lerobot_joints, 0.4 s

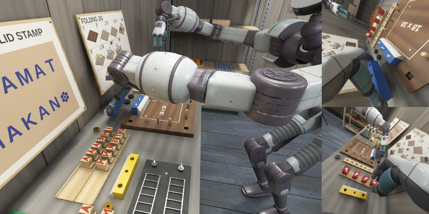R joints 114 73 -59 91 112 -82 -41, 716 -463 210, 0 1 -100, 49 87 1, 19, tips 21 38 153, 34 78 155, 9 78 154. L joints 124 19 -88 59 119 -55 -91, 970 -63 83, 48 -17 -86, 34 94 0, 119, tips 23 26 145, 30 -140 147, 6 -140 149. Torso joints 289. Camera 893 695 479, -14 -86 -50, -99 15 1
{"right_j1.pos": 114.5, "right_j2.pos": 72.7, "right_j3.pos": -58.8, "right_j4.pos": 90.7, "right_j5.pos": 112.0, "right_j6.pos": -82.4, "right_j7.pos": -41.1, "right_grip.pos": 16, "right_thumb_x.pos": 21.0, "right_thumb_y.pos": 38.2, "right_thumb_z.pos": 153.4, "right_index_x.pos": 33.9, "right_index_y.pos": 77.6, "right_index_z.pos": 154.9, "right_middle_x.pos": 9.3, "right_middle_y.pos": 78.2, "right_middle_z.pos": 154.4, "left_j1.pos": 123.9, "left_j2.pos": 19.3, "left_j3.pos": -87.6, "left_j4.pos": 59.5, "left_j5.pos": 119.2, "left_j6.pos": -54.5, "left_j7.pos": -90.5, "left_grip.pos": 100, "left_thumb_x.pos": 22.9, "left_thumb_y.pos": 26.1, "left_thumb_z.pos": 144.5, "left_index_x.pos": 30.1, "left_index_y.pos": -140.4, "left_index_z.pos": 147.0, "left_middle_x.pos": 6.2, "left_middle_y.pos": -139.6, "left_middle_z.pos": 148.9, "t1.pos": 289.0}

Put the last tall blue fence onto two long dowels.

{"right_j1.pos": 114.5, "right_j2.pos": 72.7, "right_j3.pos": -58.8, "right_j4.pos": 90.7, "right_j5.pos": 111.9, "right_j6.pos": -82.4, "right_j7.pos": -41.1, "right_grip.pos": 16, "right_thumb_x.pos": 21.0, "right_thumb_y.pos": 38.8, "right_thumb_z.pos": 153.4, "right_index_x.pos": 33.9, "right_index_y.pos": 77.6, "right_index_z.pos": 154.9, "right_middle_x.pos": 9.3, "right_middle_y.pos": 78.8, "right_middle_z.pos": 154.4, "left_j1.pos": 128.8, "left_j2.pos": 28.5, "left_j3.pos": -90.9, "left_j4.pos": 79.4, "left_j5.pos": 116.6, "left_j6.pos": -50.1, "left_j7.pos": -78.3, "left_grip.pos": 100, "left_thumb_x.pos": 20.6, "left_thumb_y.pos": 18.5, "left_thumb_z.pos": 146.6, "left_index_x.pos": 29.4, "left_index_y.pos": -126.2, "left_index_z.pos": 151.8, "left_middle_x.pos": 6.1, "left_middle_y.pos": -131.3, "left_middle_z.pos": 150.8, "t1.pos": 288.8}
